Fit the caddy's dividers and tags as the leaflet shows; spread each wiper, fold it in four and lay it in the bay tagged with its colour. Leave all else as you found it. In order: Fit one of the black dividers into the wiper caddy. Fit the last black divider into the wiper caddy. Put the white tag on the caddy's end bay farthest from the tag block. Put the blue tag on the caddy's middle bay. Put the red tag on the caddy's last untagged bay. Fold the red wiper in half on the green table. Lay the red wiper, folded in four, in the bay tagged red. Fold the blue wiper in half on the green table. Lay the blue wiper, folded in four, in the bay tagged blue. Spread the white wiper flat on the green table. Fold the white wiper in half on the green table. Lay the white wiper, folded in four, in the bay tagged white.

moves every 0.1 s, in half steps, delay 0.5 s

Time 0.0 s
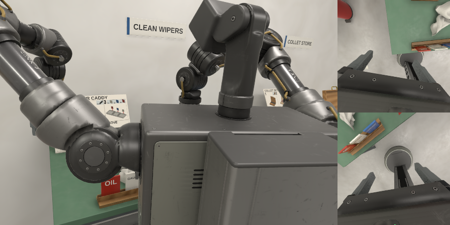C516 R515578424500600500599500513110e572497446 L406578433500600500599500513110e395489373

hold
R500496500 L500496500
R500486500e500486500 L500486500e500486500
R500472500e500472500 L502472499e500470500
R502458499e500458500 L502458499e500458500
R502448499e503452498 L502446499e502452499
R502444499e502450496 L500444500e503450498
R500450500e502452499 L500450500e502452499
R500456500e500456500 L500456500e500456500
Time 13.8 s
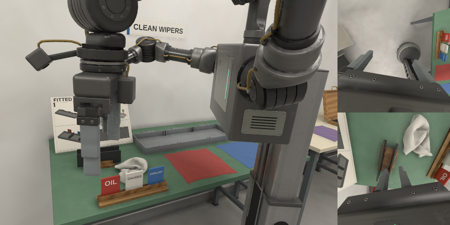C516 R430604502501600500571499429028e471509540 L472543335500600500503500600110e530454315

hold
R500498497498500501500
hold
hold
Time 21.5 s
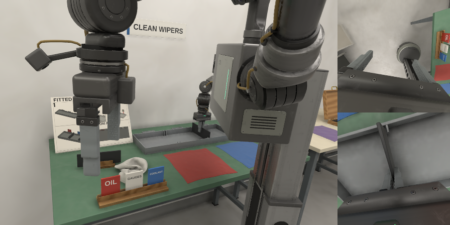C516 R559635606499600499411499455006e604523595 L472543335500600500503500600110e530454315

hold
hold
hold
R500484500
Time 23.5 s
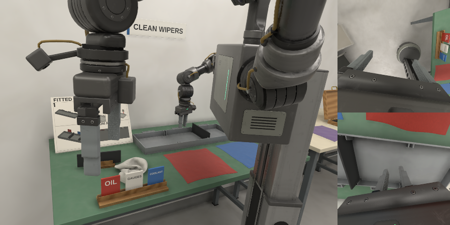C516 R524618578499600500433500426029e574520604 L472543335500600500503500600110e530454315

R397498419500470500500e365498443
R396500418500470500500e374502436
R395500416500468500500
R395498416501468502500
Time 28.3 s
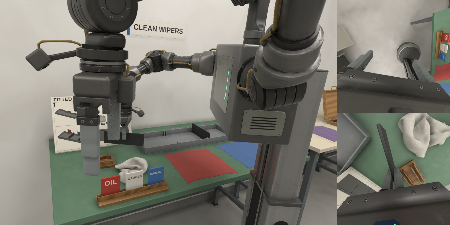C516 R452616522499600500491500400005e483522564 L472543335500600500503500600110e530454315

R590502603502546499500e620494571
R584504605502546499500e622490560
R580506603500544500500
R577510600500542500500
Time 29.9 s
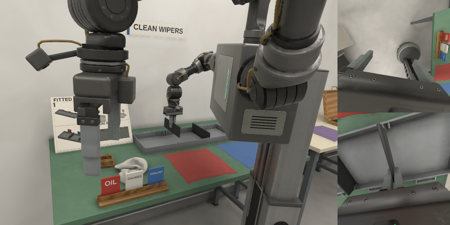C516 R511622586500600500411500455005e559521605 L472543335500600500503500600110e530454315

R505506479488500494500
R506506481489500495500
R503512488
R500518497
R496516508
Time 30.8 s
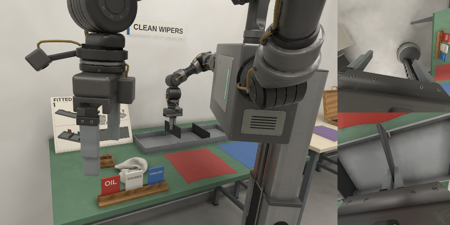C516 R512624581504600493411500455005e556521605 L472543335500600500503500600110e530454315

R498520501512500506500
R500524503
R500526503
R498526501
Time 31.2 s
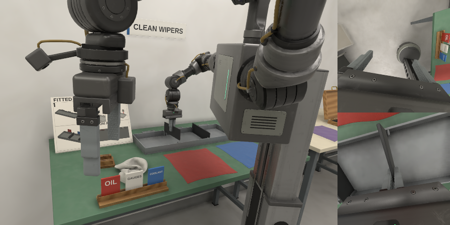C516 R511627582504600493411500455006e555522605 L472543335500600500503500600110e530454315

R500522500
R500516500
R500510500501500502520
R500504500
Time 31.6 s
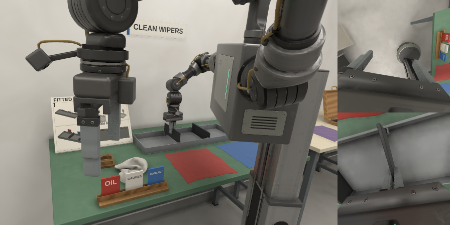C516 R511630582500600499411500455006e553523605 L472543335500600500503500600110e530454315

R500500500500500500500
hold
hold
hold
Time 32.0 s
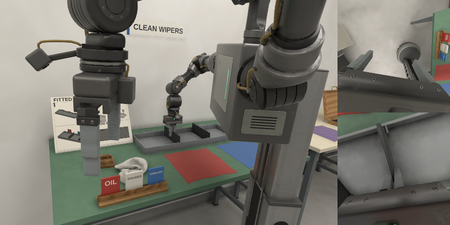C516 R511635582500600500411500455005e551524605 L472543335500600500503500600110e530454315

R500484500
R500466500
R502440499
R501424494500498500503
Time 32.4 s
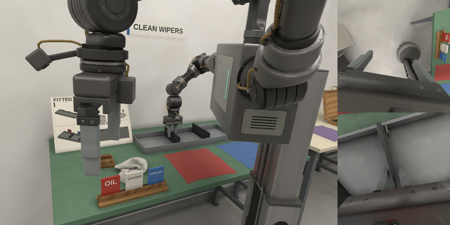C516 R511636582500600500411500455025e551524605 L472543335500600500503500600110e530454315

R492416479500492500500
R482424459500486500500
R470446428500474500500
R461470402502464499500e406504489
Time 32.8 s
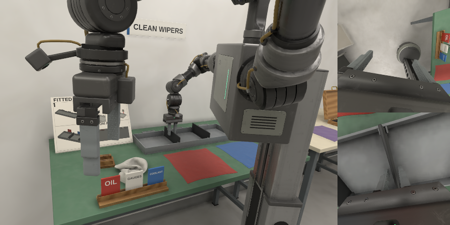C516 R511631582500600500411500455025e553523605 L472543335500600500503500600110e530454315

R457488383500456497500e369504476
R454498378499454498500e357504463
R457500376499454498500e351506448
R460500373500454500500e345500430
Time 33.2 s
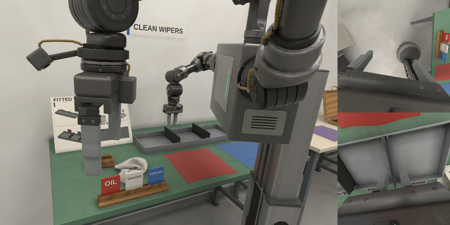C516 R509615576499600500414499449028e557520605 L472543335500600500503500600110e530454315

R463500374500454500500e349494417
R464500373498456501500e356484400
R466500371498454501500e366486387
R467500373500454500500e378488379
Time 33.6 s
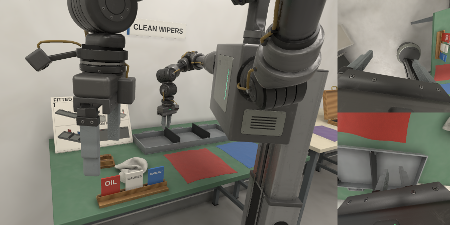C516 R500613553500600500433500426028e534521601 L472543335500600500503500600110e530454315

R470500374499456498500
R472500372500456500500
R476498372500454500500
R476500372500454500500e435482359
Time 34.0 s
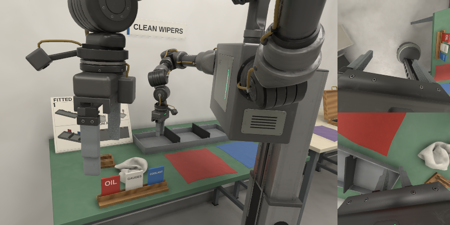C516 R492613527499600500460500408028e502520585 L472543335500600500503500600110e529454315

R478500370497454500500e450476356
R478500370498454501500e463482364
R480500374500456500500
R479498379500458500500
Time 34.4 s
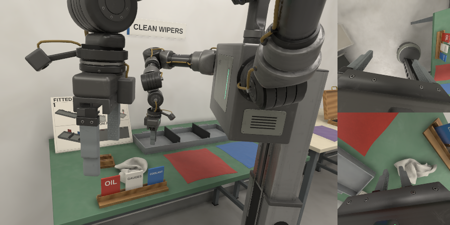C516 R485613502500600501491501400028e480519559 L472543335500600500503500600110e530454315

R485500405498468501500
R490500435497478500500
R497500468497488500500
hold
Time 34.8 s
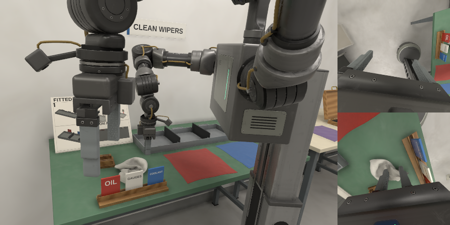C516 R480613475500600500524500403028e468516531 L472543335500600500503500600110e530454315

R500500500
hold
hold
R491506487501500502500
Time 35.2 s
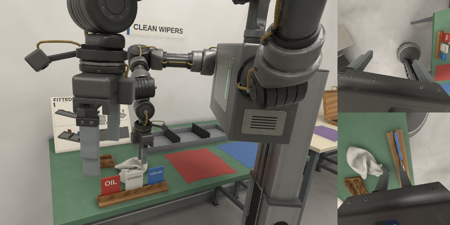C516 R477613458500600500543500410028e466517512 L472543335500600500503500600110e530454315

R482514471
R476524460
R475532459
R480542470
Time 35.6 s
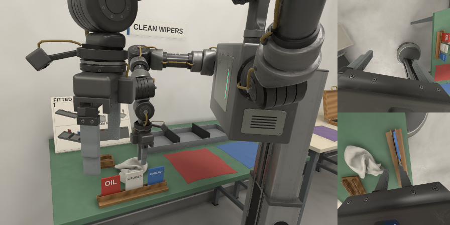C516 R477613457500600499544499410028e466517511 L472543335500600500503500600110e529454315

R490550483
R498544494500498500500
R500530500500498500471
R498514501
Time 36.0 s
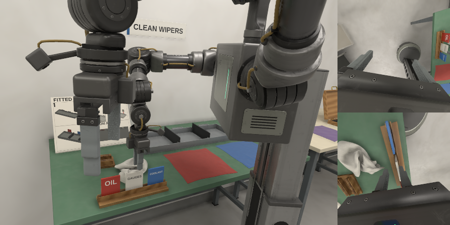C516 R473617451500600500544500410028e466519506 L472543335500600500503500600110e530454315

hold
R500500500
hold
hold
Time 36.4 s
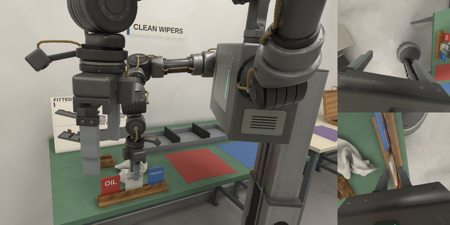C516 R471626448500600500545500411028e467526501 L472543335500600500503500600110e530454315

R500498500
R500484500
R501466502
R501444504500502500500
R502428513500506500500e495442516 Le501500502
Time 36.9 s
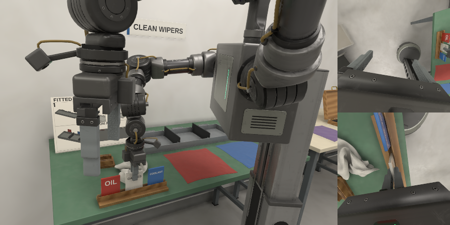C516 R471627448500600500545500411005e467527500 L472543335500600500503500600110e530454315

R503428538500516500500
R505438568500526500500
R508464600502538499500
R509486622502546499500
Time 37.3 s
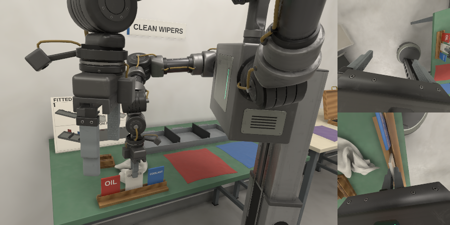C516 R471623448500600500545500411005e467525501 L472543335500600500503500600110e530454315

R511500631499552498500
R514504631500552500500e523500634
R516504631502552499500e533498624
R518502630502552499500e544500626
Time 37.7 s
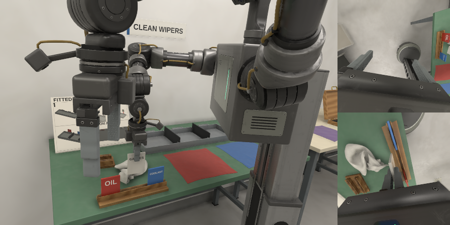C516 R472609457499600500532500405005e466515510 L472543335500600501503499600110e530454315

R521504631500554500500e557502629
R525504630500554500500e568500628
R528502630500554500500
R530502629502554499500
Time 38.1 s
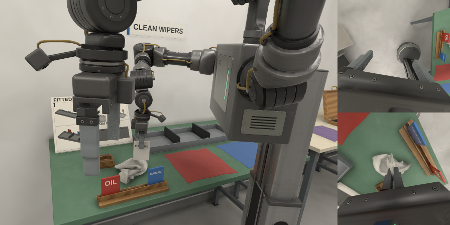C516 R475609484500600500497500400005e470514535 L472543335500600500503500600110e530454315

R533502627502554499500
R537502626502554499500
R543502624500554500500e625504597
R549502625500556500500e631500585
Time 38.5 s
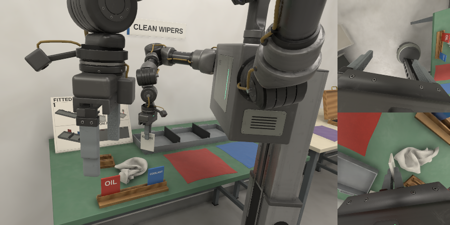C516 R479609510500600500460500409005e481514562 L472543335500600500503500600110e530454315

R552500623500556500500
R555500620501556502500
R563502617503556500500
R568500614502556499500
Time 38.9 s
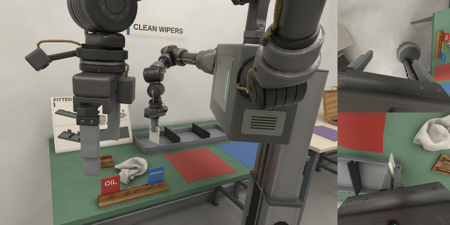C516 R487610536501600500428501430005e502515585 L472543335500600500503500600110e530454315

R574498609502554499500
R579498606500554500500
R584500599500552500500e639516501
R589500596500552500500e623494492
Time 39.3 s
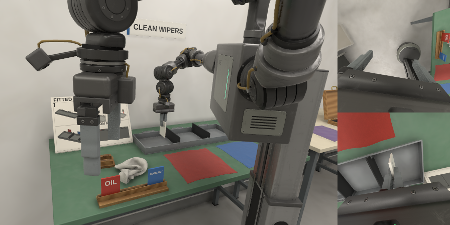C516 R498610561500600500407500463005e531516601 L472543335500600500503500600110e530454315

R593498593502552499500e608470489
R593496593502552499500e595458481 Le500498500
R593496593502552499500
R593496593503552500500
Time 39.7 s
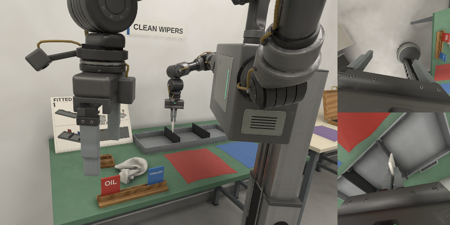C516 R514610583500600499400500501005e562520605 L472543335500600500503500600110e530454315

R590498593503550500500
R587502590500550500500
R579506588500548500500
R569512588502546499500e520508493
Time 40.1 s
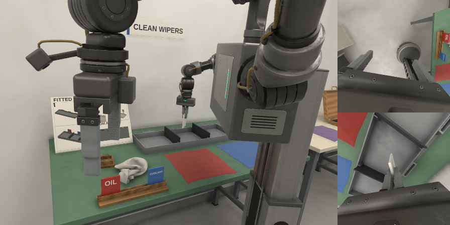C516 R533610602501600499407501538005e585516602 L472543335500600500503500600110e529454315

R557518585502542499500
R548520579500538500500
R536518563500530500500
R523514545502520499500
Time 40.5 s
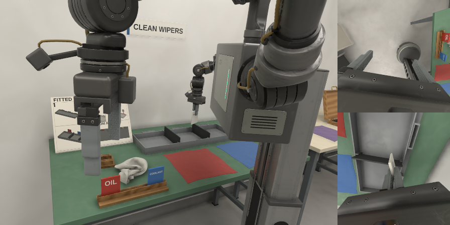C516 R552610620500600499427501568005e599513598 L472543335500600500503500600110e530454315

R509506523502510499500
hold
hold
R500500500
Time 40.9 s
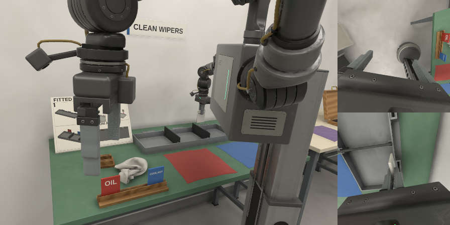C516 R563614637500600499449501586005e600515597 L472543335500600500503500600110e530454316

hold
hold
R505506504508500487500
R509510506516502474500
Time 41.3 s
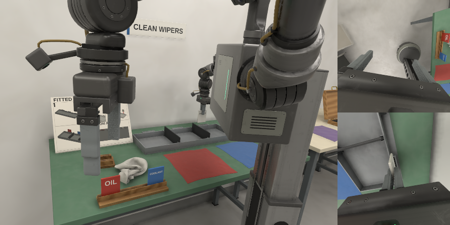C516 R565615641500600499455501589005e597516598 L472543335500600500503500600110e530454316

R512510506518502470500
R512510506514500472500
R508516504510500483500
R501522502
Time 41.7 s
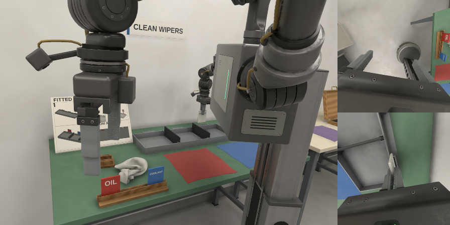C516 R566615642501600500455501589005e597516598 L472543335500600500503500600110e530454316

R496518498500500500500
R491510494498500504500
R496506498492500513500
R504506502489500523500e536508491
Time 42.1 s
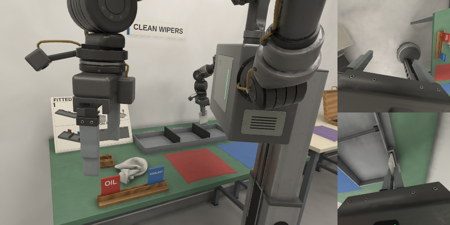C516 R568618643520597510455500590005e591515601 L472543335500600500503500600110e530454316

R509512506486500528500
R511518505486500528500
R509522506491500519500
R508524504496500508500
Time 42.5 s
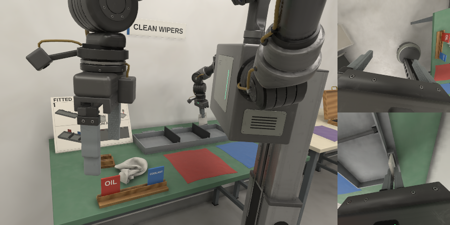C516 R567621643520597510456500590005e588516602 L472543335500600500503500600110e530454316

R505522504
R503520500
R503514500
R503510500500500500521
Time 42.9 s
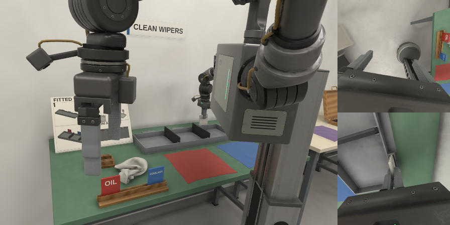C516 R569624644502600501456500590005e594518600 L472543335500600500503500600110e530454315

R503506500
hold
hold
hold
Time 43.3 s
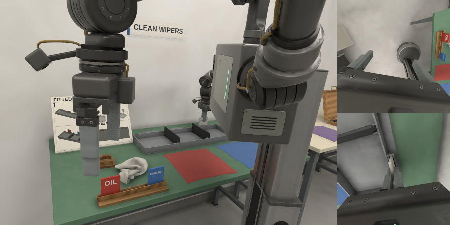C516 R570628644500600500456500590005e593521600 L472543335500600500503500600110e530454315

hold
hold
hold
hold
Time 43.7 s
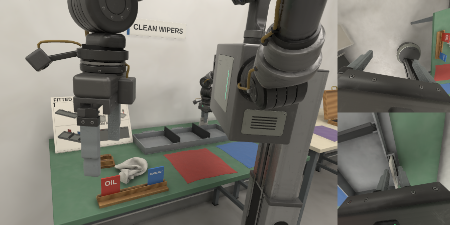C516 R570629644500600500456500590026e593522600 L472543335500600500503500600110e530454315

hold
R500484500
R499464498
R494440492501496502500
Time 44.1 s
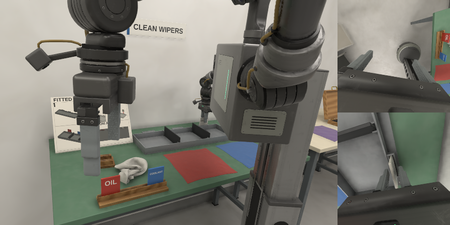C516 R570629644500600500456500590026e593522600 L472543335500600500503500600110e530454316

R483426480501488502500e531466488 Le500502500
R459434458500476500500e525466490
R435454434500464500500e513476493
R415478416500454500500e500488500
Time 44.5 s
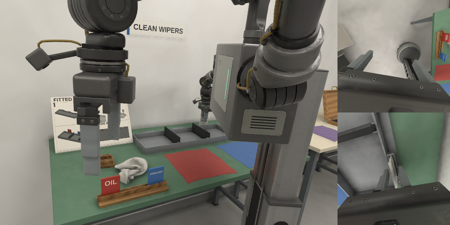C516 R570627644500600500456500590026e593521600 L472543335500600500503500600110e530454316

R407492409500448500500e480496507
R404500404500444500500e465500513
R405502403499444498500e456508517
R405500403497446500500
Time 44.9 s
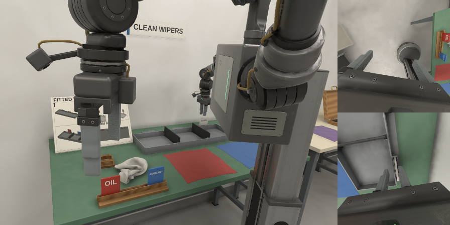C516 R564614638500600500446499584026e598514598 L472543335500600500503500600110e530454316

R405500403498446501500
R406500405498446501500
R406502405498446501500
R405502403500446500500
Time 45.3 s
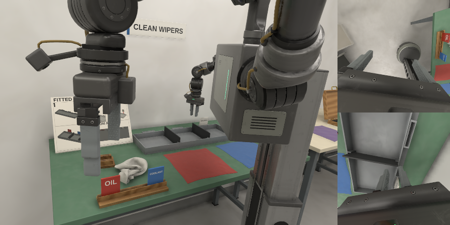C516 R546613620500600501419499559026e596513599 L472543335500600500503500600110e530454315

R408500404500446500500
R410500400500446500500
R415500396498444501500
R422500393500442500500
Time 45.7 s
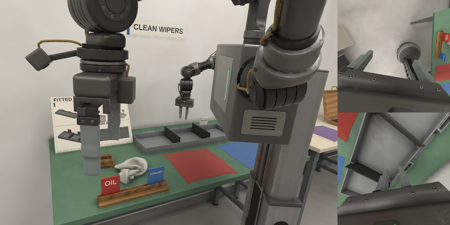C516 R526613601499600500403499524026e583515603 L472543335500600500503500600110e530454316

R427500390500442500500e368518475
R434500385500440500500
R440500380500438500500e367506456
R453502374497436500500e363490441
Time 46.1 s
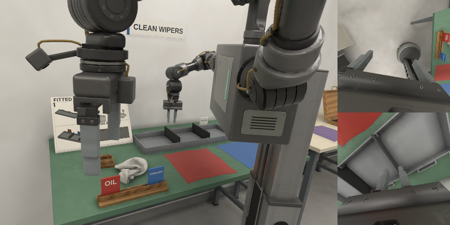C516 R507613581500600500401500486026e560519605 L472543335500600500503500600110e530454316

R462500369499436498500e360474429
R475498370500436500500e367482416
R484500369500436500500e374482404
R495500368498438501500e383482390
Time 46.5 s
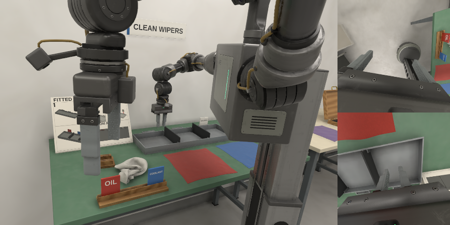C516 R492613558499600500416500446026e534523601 L472543335500600500503500600110e530454315

R503498367498438501500
R515500368500440500500
R524500366499440498500e413504360
R531500369499442498500e422488349
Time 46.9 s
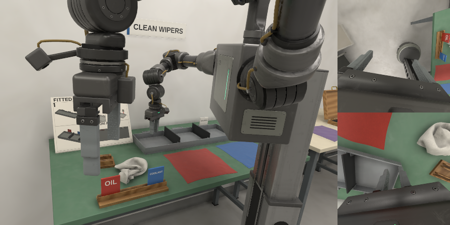C516 R485613532500600500448500414026e506521587 L472543335500600500503500600110e530454315

R538500371500442500500e436486337
R544500374500444500500
R548500382500448500500
R539500407497460500500
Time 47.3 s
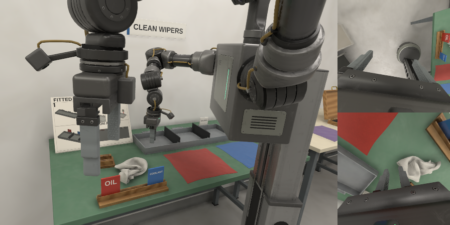C516 R486613505500600500489500401026e483519564 L472543335500600500503500600110e530454315

R527500436497472500500
R512500469
R504500492500496500500
hold
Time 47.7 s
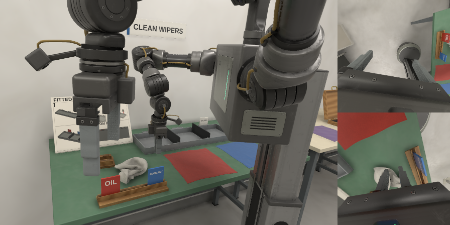C516 R493613479500600500529500404026e469518531 L472543335500600500503500600110e530454316

hold
R500500500
R496502491
R488510479
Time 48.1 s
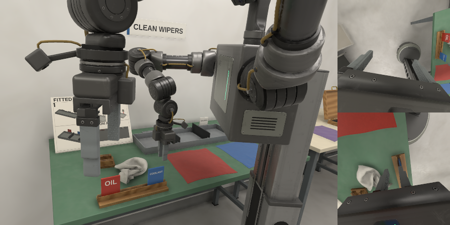C516 R498613467500600500545499411026e466520514 L472543335500600500503500600110e530454316

R480518465
R475528459
R477538462
R484548475501500502500
